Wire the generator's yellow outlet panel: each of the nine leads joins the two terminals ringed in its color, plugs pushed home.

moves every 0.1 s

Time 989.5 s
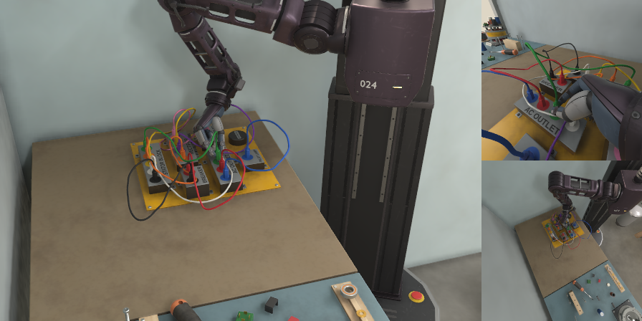C533 R482692558533577445413502451000t516530605i513548606m505537553r491536547l482535543e465601581

R500502499500486499500
R500503499500485500500
R500503500501490500500
hold
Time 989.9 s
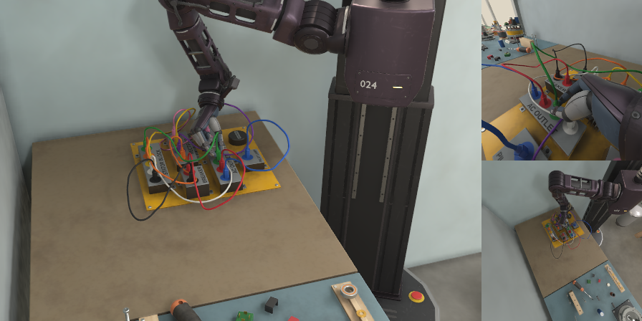C533 R482692558542577451422502437000t517530605i513548606m505537553r491536547l482535543e465599579

hold
hold
R502500500500499500500t498520492i504479491
R502499500t497518493i503480492
R501497500t497517494i503482493
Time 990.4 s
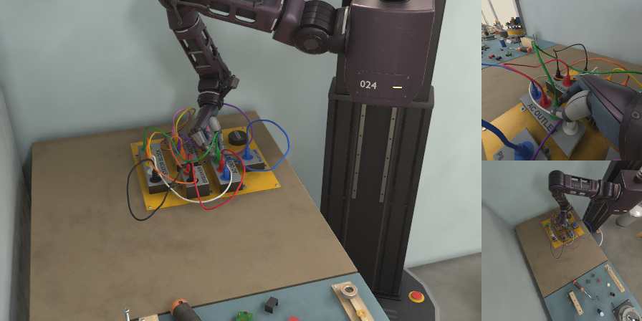C533 R482692558542577451423502437000t517530605i514549606m505537553r491536547l482535543e465599579

R501497500t498516494i503482493
Ri499483493
R500499500t500515495
R500499500
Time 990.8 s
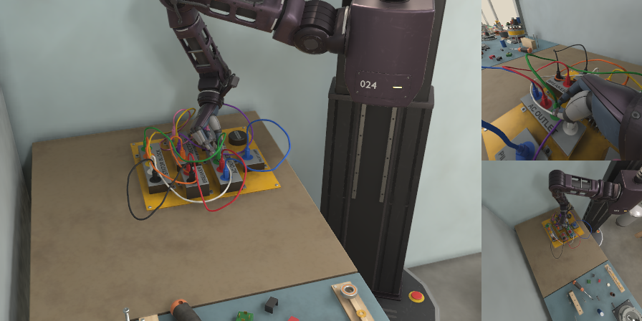C533 R482691558542577451423502437001t513529605i513548606m505537553r491536547l482535543e465598578

hold
Ri503484494
Rt500514495i502486495
Rt500510497i502490497
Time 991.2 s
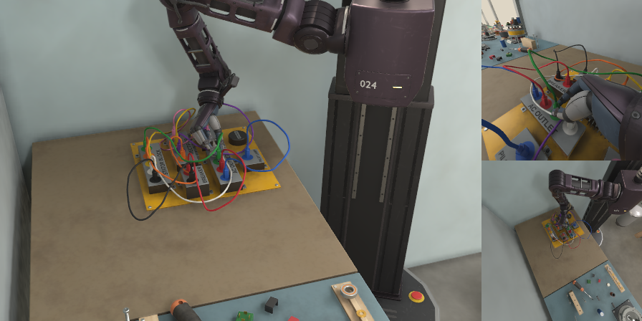C533 R482691558542577451423502437001t513529605i513548606m505537553r491536547l482535543e465598578

Rt500508497i502491497m500500501r500500501l500500501
Rm500500502r500500502
R500501500t500509498l501499502
R500502500
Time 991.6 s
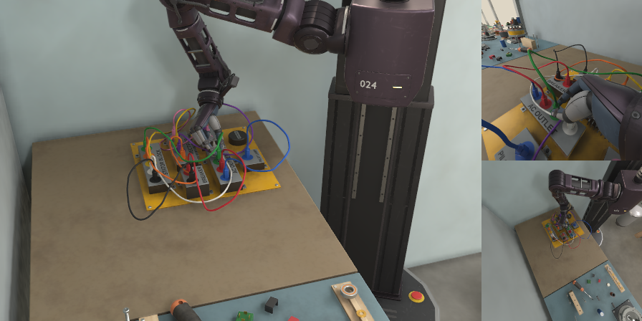C533 R482691558542577451423502437002t514528605i514548606m505537555r491536549l482535544e465598578

R500502499
R501503499t499511497i501490497
R501503500t499512496i501489496
R501503500t499514496i501487496m500500499r500500499l500501499
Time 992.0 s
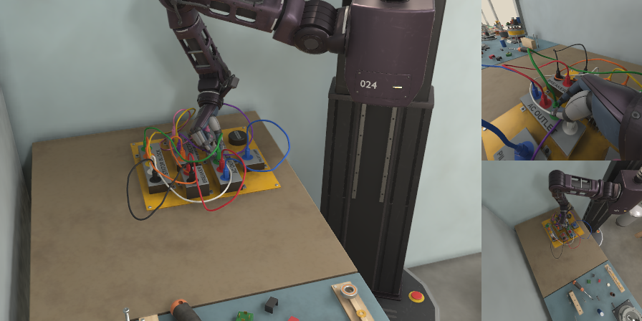C533 R482692558542577451423502437001t515529605i514548606m505537555r491536549l482534545e465599579

R501503500t499515495i502486495m500500498r500500498
Rt499516494i503484494l500501499
Rt499517494i503482493
Rr500501499l500500499
